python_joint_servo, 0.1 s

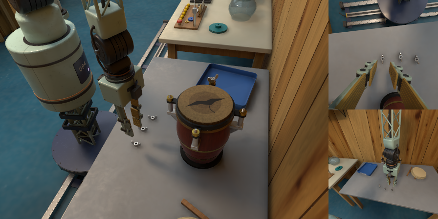R joints 38 44 136 3 0 -17, 447 -324 801, 0 0 -100, 41 91 0, 40. Torso joints 143. Base. Camera 678 -870 1470, -13 68 -72, 99 13 -7
arm.servo_j([0.660, 0.765, 2.377, 0.047, -0.002, -0.289])
arm.gripper.move(0.040)
torso.move(0.143)
base.move(0.000, 0.000, 0.000)

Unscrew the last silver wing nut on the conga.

arm.servo_j([0.657, 0.702, 2.376, 0.129, 0.064, -0.262])
